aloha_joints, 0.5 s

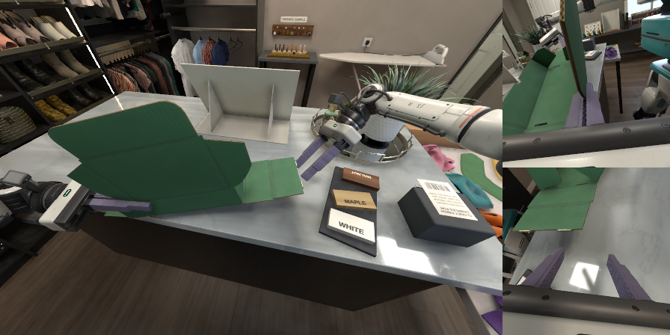R joints 91 35 -102 55 -38 87 -67, 527 -156 55, -29 63 -72, 93 0 -37, 84. L joints 8 74 -21 95 -26 76 -103, 382 249 83, 4 -98 -19, -100 -2 -7, 3. Torso joints 381. Base. Head 0 45. Camera 151 0 433, 71 0 -70, 0 -100 0
[0.134, 1.286, -0.362, 1.654, -0.454, 1.324, -1.792, 0.02, 1.590, 0.605, -1.788, 0.962, -0.672, 1.513, -1.175, 0.65, 0.381, 0.000, 0.000, 0.000, 0.001, 0.779]

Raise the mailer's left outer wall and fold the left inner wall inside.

[0.120, 1.284, -0.355, 1.652, -0.439, 1.329, -1.805, 0.00, 1.590, 0.605, -1.788, 0.963, -0.672, 1.513, -1.174, 0.65, 0.381, 0.000, 0.000, 0.000, 0.001, 0.779]
